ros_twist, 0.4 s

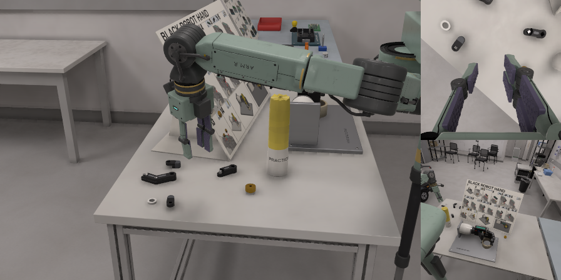R 706 225 148, -1 -19 -98, -65 -74 15, 38. Base. Camera 512 1155 609, 15 -89 -43, -99 -16 -2

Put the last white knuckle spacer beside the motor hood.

twist: {linear: {x: 0.210, y: 0.036, z: -0.114}, angular: {x: 0.33, y: 0.09, z: 0.83}}
gripper: {position: 0.038}
cmd_vel: {linear: {x: 0.000, y: 0.000}, angular: {z: 0.000}}
